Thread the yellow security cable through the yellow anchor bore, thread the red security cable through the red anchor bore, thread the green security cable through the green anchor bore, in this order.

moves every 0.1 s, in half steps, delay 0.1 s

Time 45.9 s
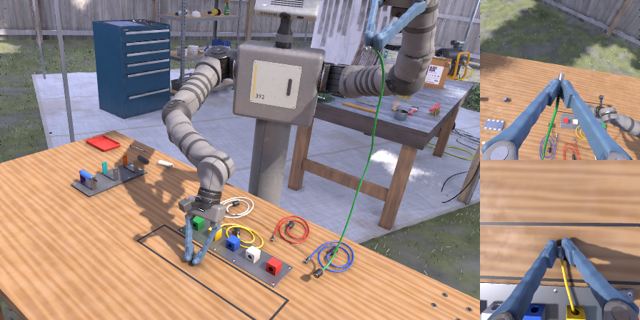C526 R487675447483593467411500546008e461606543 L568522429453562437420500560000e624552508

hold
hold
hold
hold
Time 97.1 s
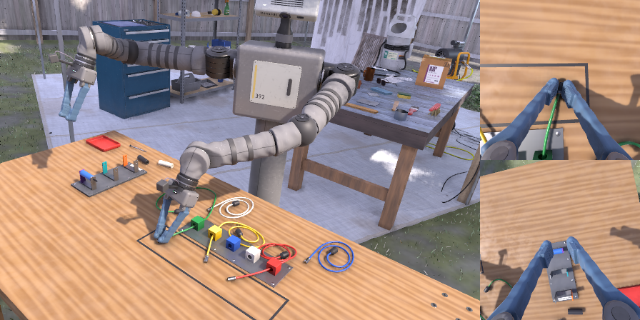C526 R374613534473591468423500564026e398577635 L462674467466588468432501573018e560601518

hold
hold
hold
L502488501
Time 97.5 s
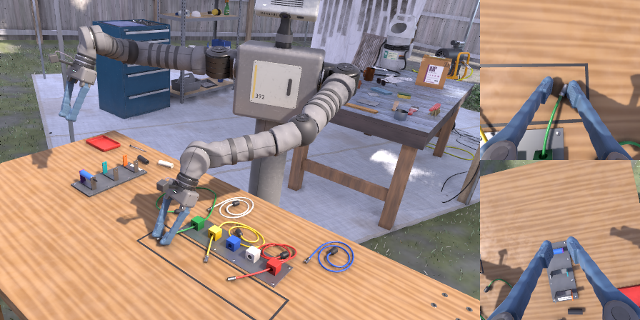C526 R374613534473591468423500564026e398577635 L462674467466588468432500573026e560601518

L503462505
L512428507
L524402515e548442462
L543392520500498500533e567432454
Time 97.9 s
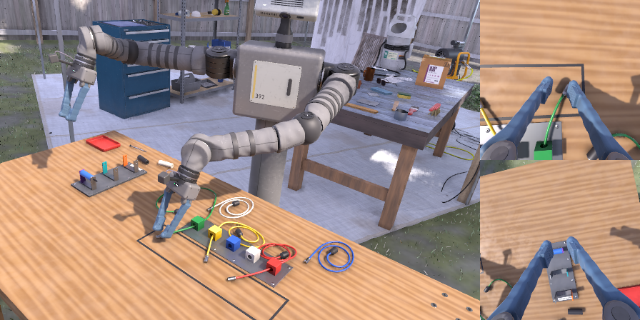C526 R374613534473591468423500564026e398577635 L463667468466588468432500573027e562598516

L561390527500496500500
L577396533499494502500
L587400536499492502500
L594404537500492503500
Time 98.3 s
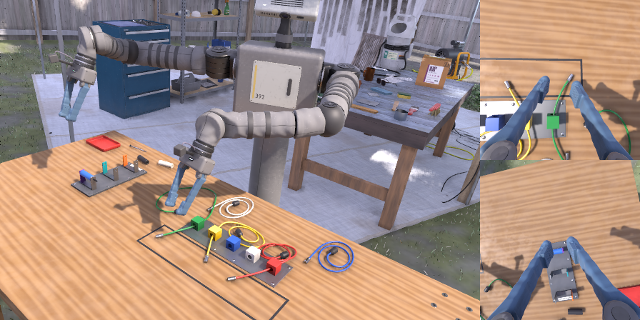C526 R374613534473591468423500564026e398577635 L475646474465587465429501571059e580584506

L596404538502492501500
L588414534500492500500
L574430530
L550452521501496498500
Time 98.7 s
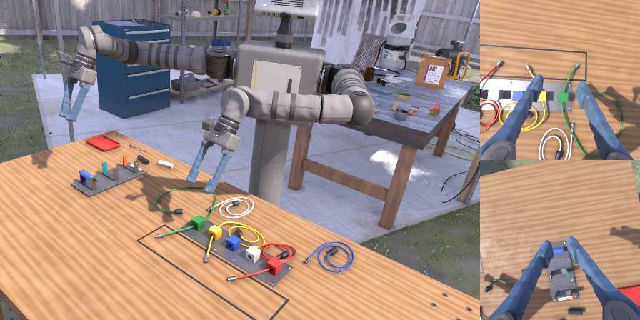C526 R374613534473591468423500564026e398577635 L490631479466586462426500568060e596574503

L528474510
hold
hold
hold
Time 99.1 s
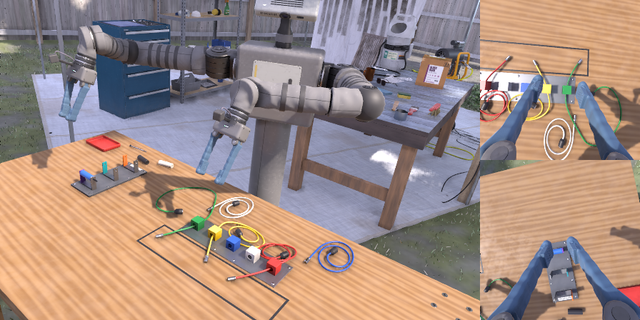C526 R374613534473591468423500564026e398577635 L494628481466586463426500567060e599571503

hold
hold
hold
hold
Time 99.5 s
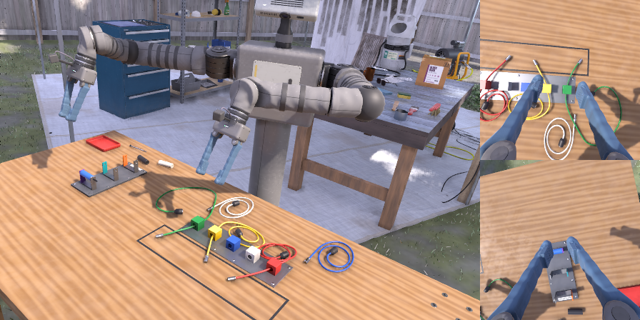C526 R374613534473591468423500564026e398577635 L494628481466587463426500567060e599571503

hold
hold
hold
hold
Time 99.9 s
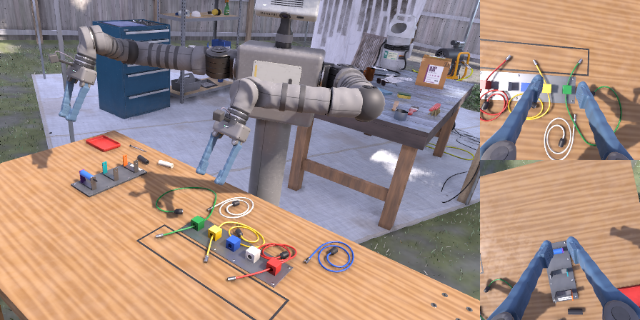C526 R374613534473591468423500564026e398577635 L494628481467587463426500567060e599571503

done
